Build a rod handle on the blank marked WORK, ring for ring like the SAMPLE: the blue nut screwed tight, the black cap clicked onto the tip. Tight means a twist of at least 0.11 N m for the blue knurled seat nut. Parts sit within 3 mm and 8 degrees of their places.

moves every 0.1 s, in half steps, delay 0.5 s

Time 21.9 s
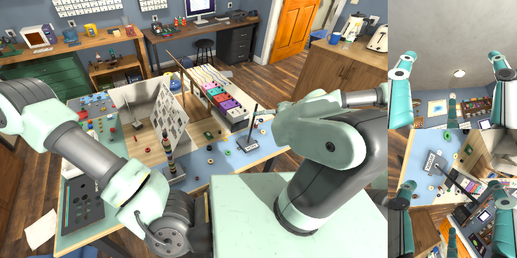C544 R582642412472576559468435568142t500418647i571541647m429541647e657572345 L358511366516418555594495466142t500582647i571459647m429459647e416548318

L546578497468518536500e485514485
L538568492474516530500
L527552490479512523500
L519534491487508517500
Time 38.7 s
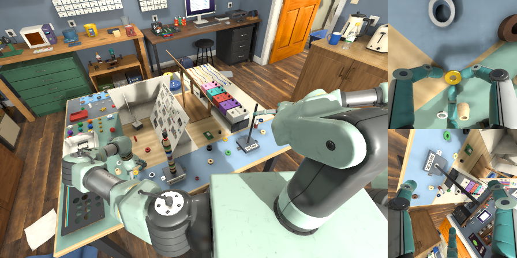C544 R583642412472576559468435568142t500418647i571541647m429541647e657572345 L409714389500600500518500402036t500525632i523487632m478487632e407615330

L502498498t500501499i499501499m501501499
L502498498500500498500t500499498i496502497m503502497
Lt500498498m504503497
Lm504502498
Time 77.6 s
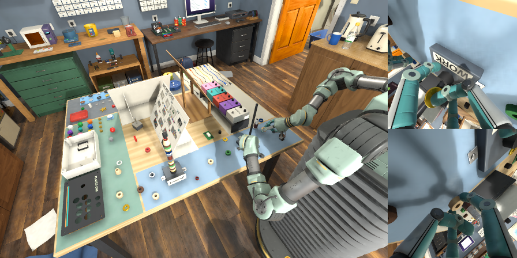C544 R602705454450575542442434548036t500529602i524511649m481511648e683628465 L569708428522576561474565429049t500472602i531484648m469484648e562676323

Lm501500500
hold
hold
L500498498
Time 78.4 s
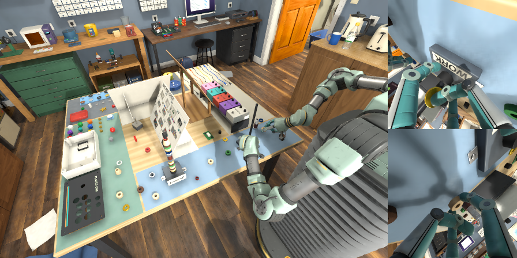C544 R602705454450575542442434548036t500529602i524511649m481511648e683628465 L569708428522576561474565429049t500472603i531484648m469484648e562676322

Lm498503500
hold
L504496500506500498500m497503500
L504494500512500495500m497503499
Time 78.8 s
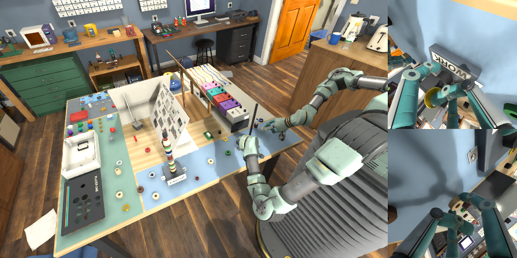C544 R602705454450575542442434548036t500529602i524511649m481511648e683628465 L569708428522576561474565429049t500472602i531484648m470484648e562676322

L504492500520500493500
L502488500525500490500m499500500
L502484500527500490500m501498500
L502484498527500490500m502497501e526508472
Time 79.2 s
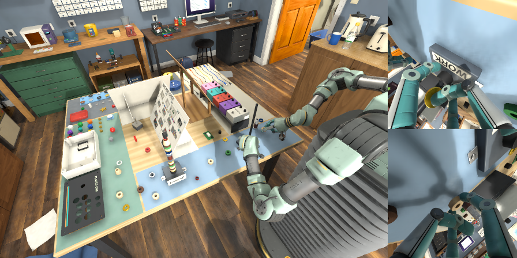C544 R602705454450575542442434548036t500529602i524511649m481511648e683628465 L569708428522576562474565429049t500472603i531484648m470485648e562676322

L502486494524500493500e523508477
Re494492500 L500488492518500493500e519504481
L497490488512500497500e507500484
L495494484
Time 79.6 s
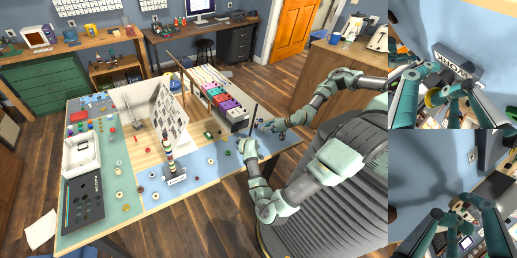C544 R602705454450575542442434548036t500529602i524511649m481511648e683628465 L569707428525567570477574437050t500472602i531484648m467487648e566677317

L495496480
L495496480
L497496480
L497498484
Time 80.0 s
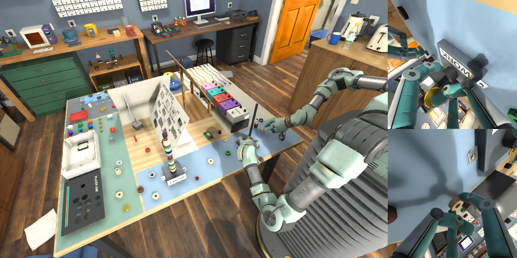C544 R602705454450575542442434548036t500529602i524511649m481511648e682627465 L569705427528556578481583447049t500472603i531484648m469484648e569678313

L499498488
L499498490
hold
hold
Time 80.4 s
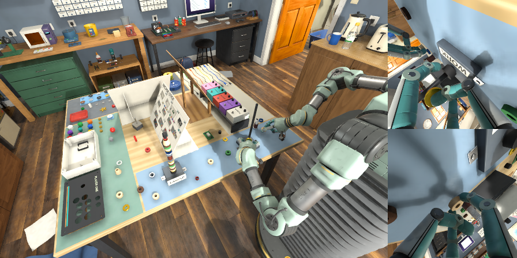C544 R602705454450575542442434548036t500529602i524511649m481511648e682627465 L568704425528555579481584449049t500472602i531484648m469484648e569677310

hold
hold
hold
L486496497500496500500
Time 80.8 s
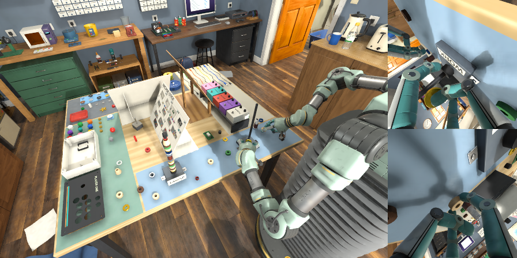C544 R602705454450575542442434548036t500529602i524511649m481511648e682627465 L567705423528555579481584449049t500472602i531484648m469484648e568676308

L471496492500492500500
L459496489500488500500
L457496489500488500500
L455496489500488500500e498496496
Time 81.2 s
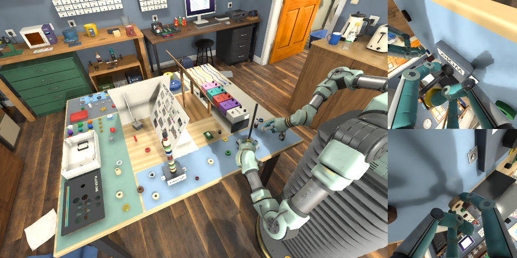C544 R602705454450575542442434548036t500529602i524511649m481511648e682627465 L567705422528555579481584449049t500472603i531484648m469484648e568676308

L455496489500488500500
L457498491500488500500
L457498491500486500500
L456498495500486500500
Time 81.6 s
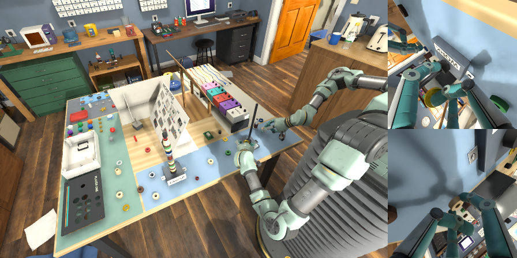C544 R602705454450575542442434548036t500529602i524511649m481511648e682627465 L563704421525555580483584448049t500472602i531484648m469484648e567675307

L454498497500484500500
L454498503500482500500
L456500507498482500500
L459500513498480502500e508514526
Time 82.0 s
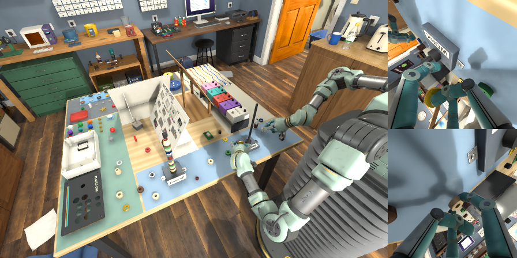C544 R602705454450575542442434548036t500529602i524511649m481511648e682627465 L554704420520555581487584447049t500472603i531484648m469484648e567674305

L459500517498480502500e510518531
L459502519498478500500
L459502519498480500500
L461502518498480500500
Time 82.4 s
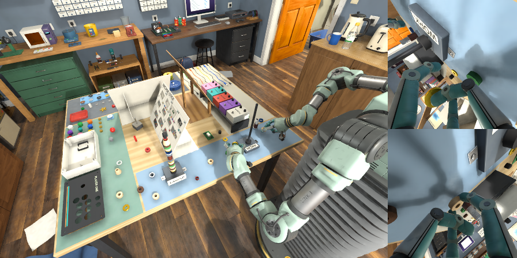C544 R602705454450575542442434548036t500529602i524511649m481511648e682627465 L545705419511555583493584446049t500472602i531484648m469484648e566674306

L459502519498480500500
L459502517498478500500
L461502516496480500500
L469504514494482500500
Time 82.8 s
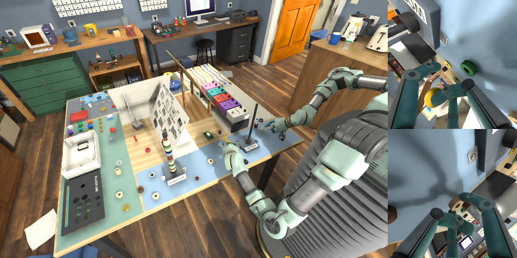C544 R602705454450575542442434548036t500529602i524511649m481511648e682627465 L538705422503556583498583444049t500472603i531484648m469484648e567676310

L477506511492486500500
L486510507488490499500
L492512502482494497500
L496514500480496497500e490500533
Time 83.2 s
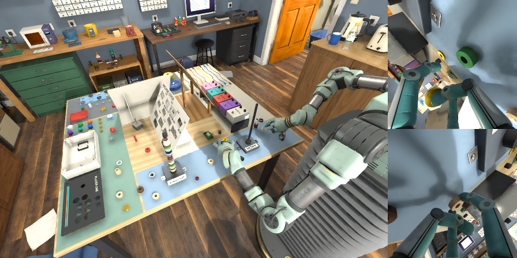C544 R602705454450575542442434548036t500529602i524511649m481511648e682627465 L530706425492557582506582443049t500472602i531484648m469484648e569678316

L496514500480496497500
L498514500482496497500
L498508500486496497500
L500506500490498499500
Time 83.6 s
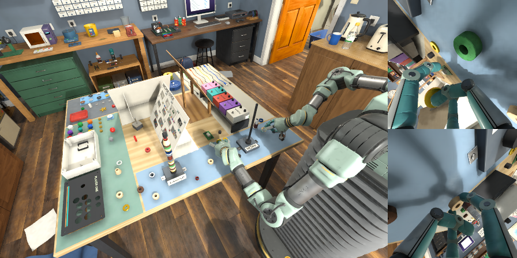C544 R602705454450575542442434548036t500529602i524511649m481511648e682627465 L525709427486562578511579440049t500472602i531484648m469484649e568679321

hold
L502500498496500500500
hold
hold
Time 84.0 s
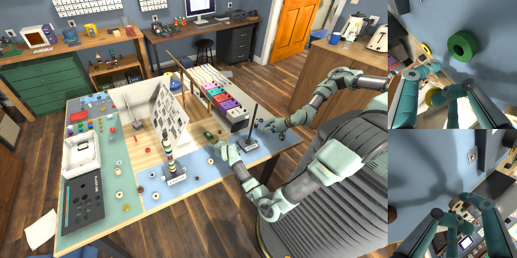C544 R602705454450575542442434548036t500529602i524511649m481511648e682627465 L524711427485569570514572432049t500472603i531484648m469484649e567679325

hold
hold
Lt500504510
Lt500507514
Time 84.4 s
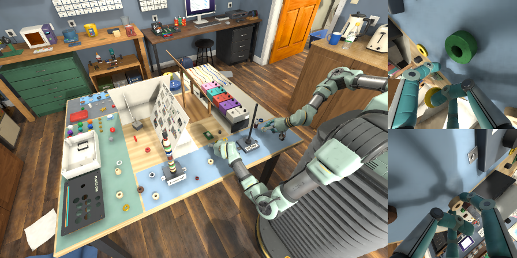C544 R602705454450575542442434548036t500529602i524511649m481511648e682627465 L524713427485573567515569429049t500472602i531484648m469484649e566679326

Lt500507514
Lt500507511
Lt500505508i500499499m500499499
Lt500503506
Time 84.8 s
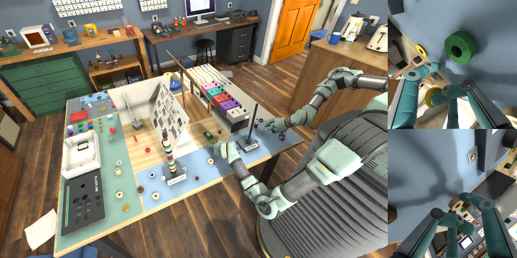C544 R602705454450575542442434548036t500529602i524511649m481511648e682627465 L524713427485573567515568428049t500472603i531484648m469484648e566679327

Lt500501503m500498499
Lt500500498
Lt500500498i500499499m500499499
Lt500501500
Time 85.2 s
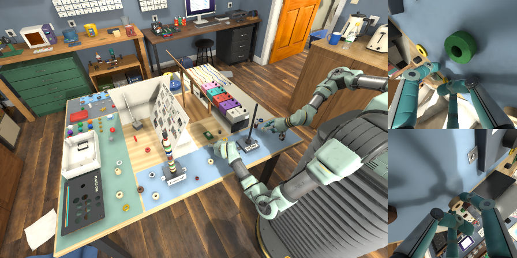C544 R602705454450575542442434548036t500529602i524511649m481511648e682627465 L524713427485573567515568428043t500481621i531484648m469484648e566679327

Lt500501500
hold
hold
L502492494t500500499
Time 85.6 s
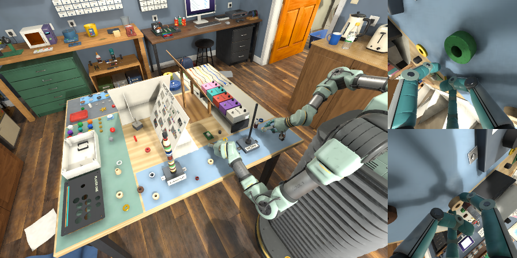C544 R602705454450575542442434548036t500529602i524511649m481511648e682627465 L524713427485573567515568428042t500483624i531483647m469483647e566679326

L501488486t500500498
L499488476
L498486472498500500500t500499498
L498478474494500498500t500499497
L501466480488500497500
L501446488480500495500
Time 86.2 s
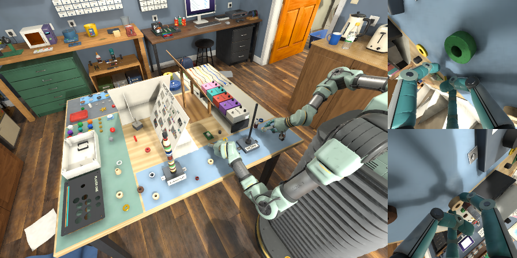C544 R602705454450575542442434548036t500529602i524511649m481511648e682627465 L524712427485573567515568428042t500483622i530482646m469483647e566679326

L502428496474500494500
L500416498468500494500e421448547
L500416498466500494500t500500501
L502428498470500494500t500499500
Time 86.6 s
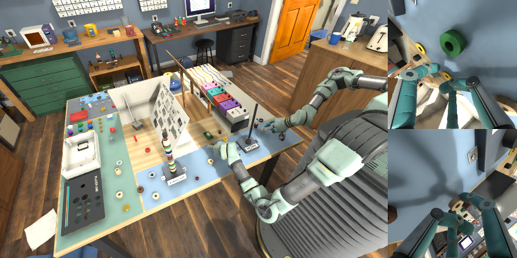C544 R602705454450575542442434548036t500529602i524511649m481511648e682627465 L523710422486575565516567427043t500482619i530482646m469483647e565677323

L502442498478500495500t500500498
L502464498486500497500t500500499
Lt500501499
Lt500500498
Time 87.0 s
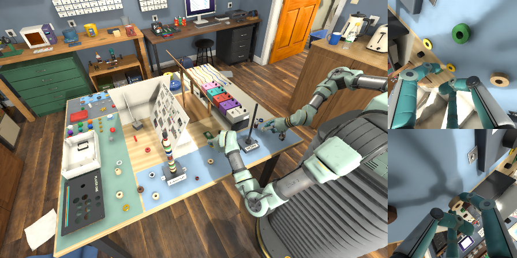C544 R602705454450575542442434548036t500529602i524511649m481511648e682627465 L523699421488584553518554418043t500482618i530482646m469482647e554671326

hold
hold
Ri505503500m496502500
Ri504502499m496502499 Lt500500501
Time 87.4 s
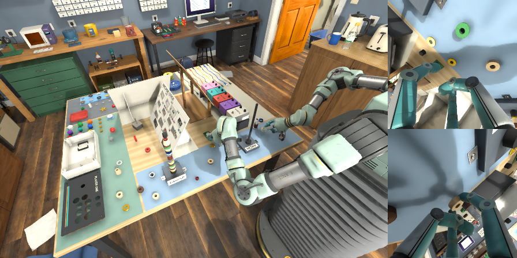C544 R602705454450575542442434548036t500529602i524511649m481511648e682627465 L523690421490591541519542411043t500482617i530482646m469482647e543662332

Ri504502499m496502499
Ri504503499m496503499 Lt500500501
Ri504504499m495503500 Lt500500501
Ri502504499m495503500 Lt500500502
Rm495503500 Lt500500502
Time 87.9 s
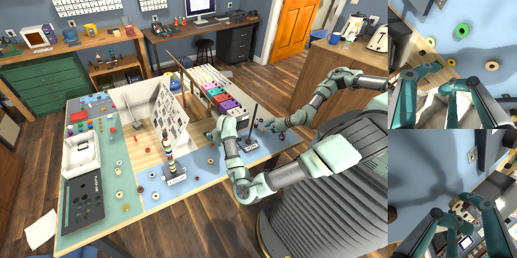C544 R602705454450575542442434548038t500529602i526512649m479512648e682627465 L523690421491591541519542411043t500482615i530482646m469482647e543662332

Rm496503500 Lt500500502
hold
Lt500500498
Lt500501499
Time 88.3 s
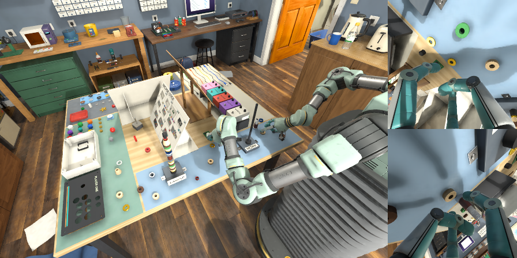C544 R602705454450575542442434548045t500529602i530515648m475514647e682627465 L523690421491591541519542411043t500482616i530482646m469482647e543662332

Lt500501499
Lt500500498
L506498498500502500500
L518502497504506500500
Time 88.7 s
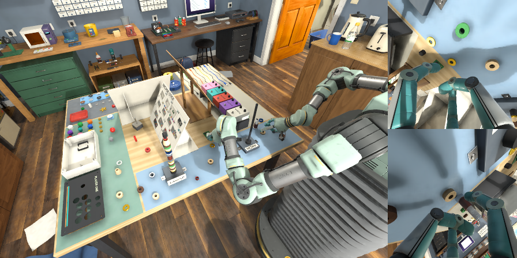C544 R602705454450575542442434548050t500529602i531518647m470518647e682627465 L523690421491591541519542411043t500483617i530482646m469482647e543662332

L536508494506514500500
L560516490512522499500t500500501e532530474
L577522487514530499500e544538465
L593528486518536499500t500500502
L603530486520540499500
L607532485522540499500t500500502
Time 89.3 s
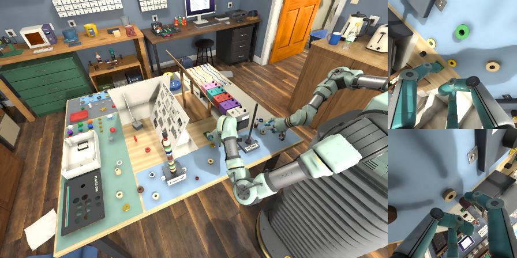C544 R602705454450575542442434548050t500529602i531518647m470518647e682627465 L524691421492590542518543411043t500482615i530482646m469482647e544662332

L607532485522540499500t500500502e565540456
L599530486520538499500t500500501e564536464
L587526487518534499500t500500498e556528470
L569522490514528499500t500501499e543520477
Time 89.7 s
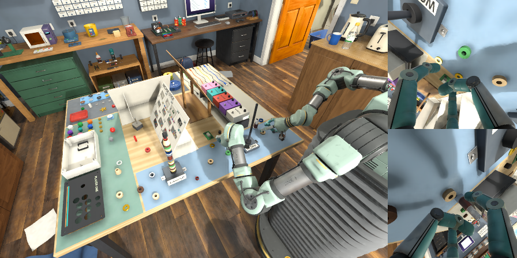C544 R602705454449575542442434548050t500529602i531518647m470518647e682627465 L538695419500586550502550414043t500482617i530482646m469482647e550667326

L554516493510522499500t500500499e531514486
L534508496t500500498
hold
L506498498
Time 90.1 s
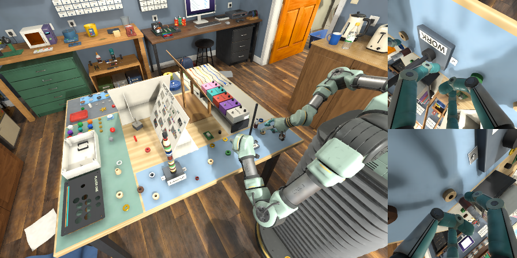C544 R602705454450575542442434548050t500529602i531518647m470518647e682627465 L557701417515579560481562423043t500482618i530482646m469482647e563675316

hold
Lt500500501
L502494498
L502482498t500500501
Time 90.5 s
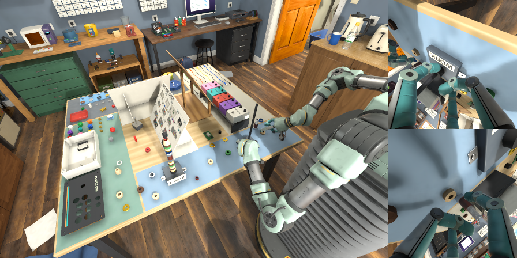C544 R602705454450575542442434548050t500529602i531518647m470518647e682627465 L564703416521576561474565428043t500482616i530482646m469482647e568677314

L502466500t500500501
L502452500t500500502
L504442500
L502446500e467482510
L502454500t500500498
L502470500t500500499
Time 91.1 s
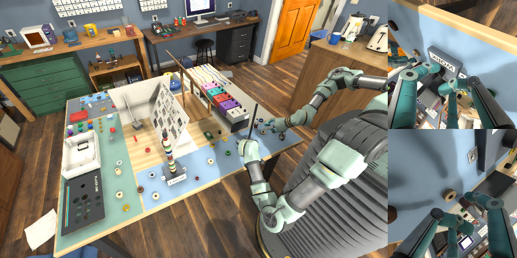C544 R602705454450575542442434548050t500529602i531518647m470518647e682627465 L564702416521576561474565428043t500482617i530482646m469482647e566676314

Lt500500499
Lt500500498
hold
Lt500500499
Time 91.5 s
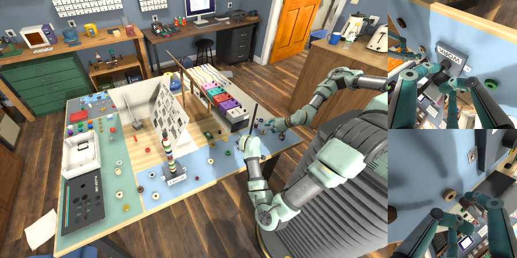C544 R602705454450575542442434548050t500529602i531518647m470518647e682627465 L564694416521576561474565428043t500482618i530482646m469482647e560673315

Lt500512508i494504491m507504491
Lt500539518i502499492m498499492
Lt500544522i509495501m491495501
Lt500553521i517490506m485491505
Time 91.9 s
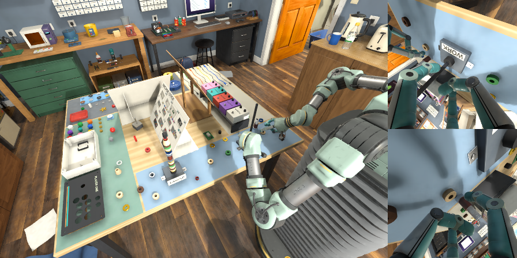C544 R602705454450575542442434548050t500529602i531518647m470518647e682627465 L565691416522576561474565428043t500482615i530482646m469482647e559672315

Lt500543513i521488506m481489505
Lt500531506i521488502m481489502
Lt500529501i523487501m477487502
Lt500524500i520488500m478487501
Lm485491500
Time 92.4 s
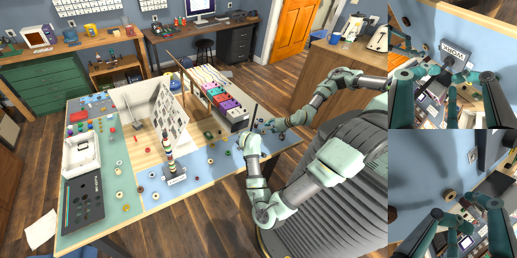C544 R602705454450575542442434548050t500529602i531518647m470518647e682627465 L564691416522576561474565428042t500515633i531482641m469482641e559672315

Li506497499m493496499
Lt500504499i502499500
Lt500504499
R502496496 L502494498t500495500i495503500m504502500
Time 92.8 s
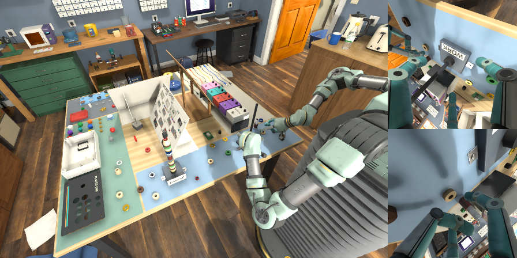C544 R602705454450575542442434548050t500529602i531518647m470518647e682627465 L564691416522576561474565428123t500569648i562464647m440466647e559672315

R495488482500494500500 L500482500494498500500t500487500i489506500m510506500
R486480467500486500500 L498470502488494501500i490506500m510506500
R477470449500476500500 L488464507480492503500t500491499i491505499m509505499
R472466440500470500500 L475472512476488503500t500494500i491505500m509505500
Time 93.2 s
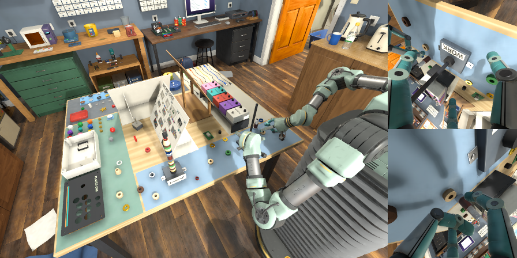C544 R602705454450575542442434548050t500529602i531518647m470518647e682627465 L564691416522576561474565428142t500580647i571459646m429459647e559672315

R468466432500464500500e468468498 L447490521470486506500t500495500i490506500m510505500e436456568
R466470432500460500500e468464498 L426510529466484506500t500495500i490506500m510506500e445460580
R466478440500456500500e472464498 L408524536462482506500t500494500i490506500m510506500e453462589
R471488450500454500500e480468499 L402532538460482508500t500492500i490506500m510506500e464464592
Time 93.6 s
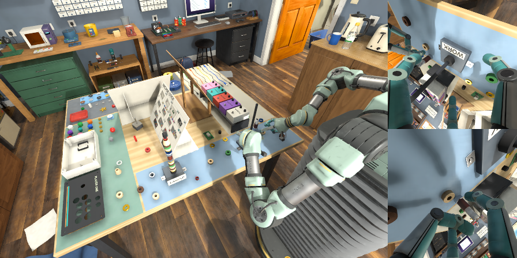C544 R601703451448575540439434545050t500529602i531518647m470518647e680626465 L564688416520579558476562425123t500570647i560465647m440465647e553669318

R476498465500454500500e486472501 L398536540460482508500t500492500i490506498m510506498e474468598
R480508475500456500500e490476501 L400536540462482508500t500491500i490506494m510506494e484472601
R483512487498462500500e492482500 L402536540462482508500t500491500i490506490m510506490e492474605
R488516493498466500500e494486500 L406534538464482508500t500492500i489506488m511506488e499474608
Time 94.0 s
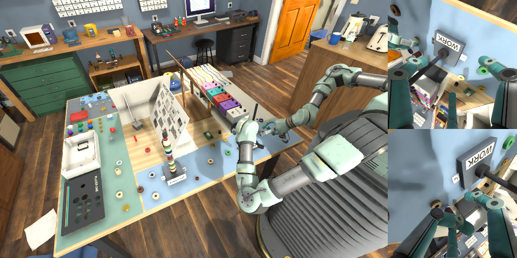C544 R594698439441576528431434531050t500529602i531518647m469518647e675620464 L554688420514588545481547414100t500562647i548472647m451472647e543661330

R492514498500474500500e494490500 L416530533468484508500t500489493i496502494m504502494e506474604
R496512498500482500500e494496498 L430526528472486506500t500488490i497502496m504502496e512476595
R500508498500490500500e496500498 L445520521478490505500t500488488
R500506498e496502498 L461514516484492505500t500492497i497502498m503502498
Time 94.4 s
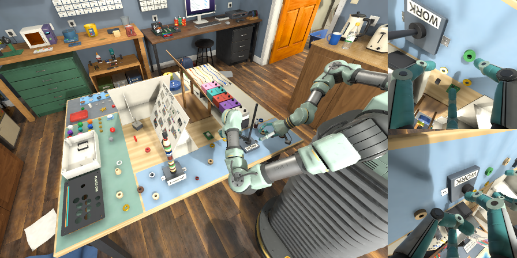C544 R590698433436576513426435514050t500529602i531518647m469518647e673617464 L538694425507596526488527404076t500553647i537479644m463479644e540657342

R502506498e496502498 L478506507t500497502i492504497m507504497
R502502498500498500500 L492500502496498502500t500502501i499500500m500500499
R504502498 Lt500499495i502499501m498499501
R502502498 Lt500499497i501500500m500500501
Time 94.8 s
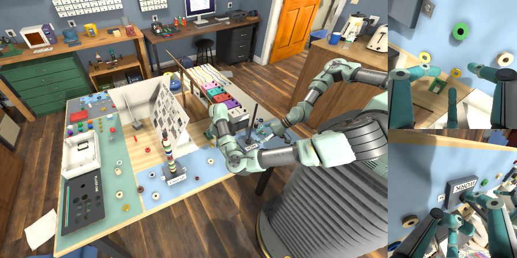C544 R588701433435576501424435501050t500529602i531518647m469518647e672615464 L521701432502600505498505400051t500537639i528484633m472484634e540651363

R502502500 Lt500496498i495503497m506503498
R502502500 Lt500500499i501500500m499500500
R502502500 Lt500499498i503498501
R504502500 Lt500500499m496498501
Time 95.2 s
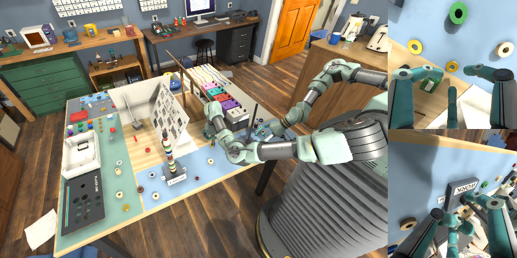C544 R587703432435576500424435500050t500529602i531518647m469518647e672616464 L517703433500600500500500400041t500533638i523487631m477487631e541650367

hold
hold
R502498498
hold
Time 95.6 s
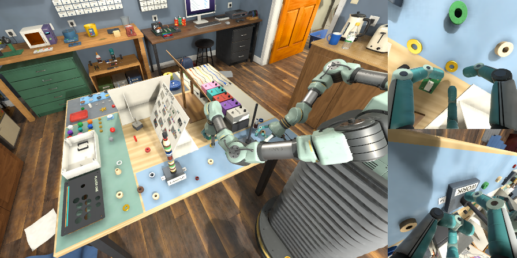C544 R587704432435576500424435499050t500529602i531518647m469518647e672616464 L517703433500600499500499400038t500530634i522487631m478487631e541650367

hold
hold
hold
hold
L502494500
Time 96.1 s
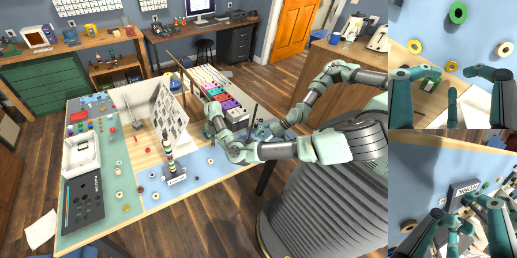C544 R587704432435576500424435499050t500529602i531518647m469518647e672617464 L517703433500600499500499400044t500530633i526485632m474485632e541650367

hold
hold
L504496498
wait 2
R492500498500500502500
R476506499500500504500
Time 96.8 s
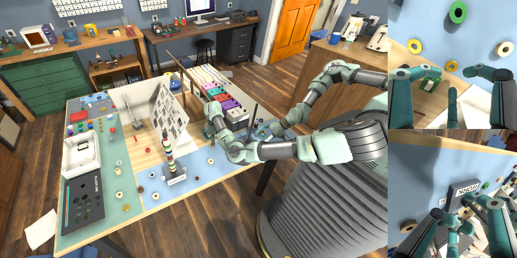C544 R587704432435576500424435499050t500529602i531518647m469518647e672617464 L517703433500600499500499400044t500530633i526485632m474485632e541650367

R460510498500500506500
R454512499500500506500
R456510497
R462506496500500504500
R468502498
R472500500
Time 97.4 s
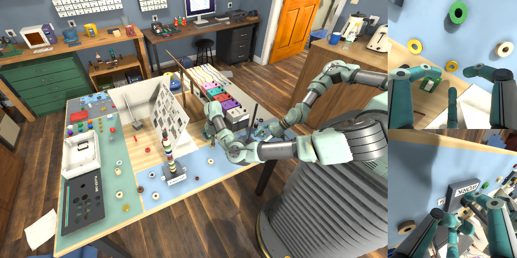C544 R585705432434575500425434499050t500529602i531518647m469518647e670619463 L517703433500600499500499400044t500530633i526485632m474485632e541650367

R478500499
hold
R498498498
hold
